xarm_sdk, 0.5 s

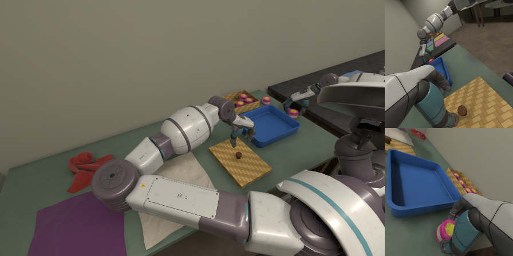R 664 -473 48, 0 0 -100, 74 67 0, 52, tips 21 20 153, 30 92 154, 6 92 154. L 532 49 143, 0 0 -100, -4 100 0, 62, tips 21 -17 153, 30 -99 155, 6 -99 155. Base. Camera 47 497 773, 70 -29 -65, -42 -90 -5
right.set_servo_cartesian([663.7, -472.8, 47.5, 180.0, 0.1, 132.0])
right.set_gripper_position(368)
right.move_thumb(21.4, 20.3, 152.9)
right.move_index(29.6, 92.2, 154.3)
right.move_middle(5.7, 92.4, 154.4)
left.set_servo_cartesian([531.7, 48.9, 142.5, -179.9, -0.2, -177.6])
left.set_gripper_position(443)
left.move_thumb(21.4, -16.8, 153.1)
left.move_index(29.9, -98.9, 154.8)
left.move_middle(5.9, -99.5, 154.9)
base.move(0.0, 0.0, 0.0)

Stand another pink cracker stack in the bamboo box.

right.set_servo_cartesian([680.6, -461.1, 138.2, 179.8, 0.3, 133.4])
right.set_gripper_position(263)
right.move_thumb(21.5, 26.7, 152.2)
right.move_index(29.6, 88.2, 153.7)
right.move_middle(5.7, 90.3, 153.8)
left.set_servo_cartesian([531.4, 49.1, 142.7, -179.9, -0.2, -177.6])
left.set_gripper_position(444)
left.move_thumb(21.3, -16.8, 153.1)
left.move_index(29.9, -99.1, 154.8)
base.move(0.1, -0.1, 0.0)
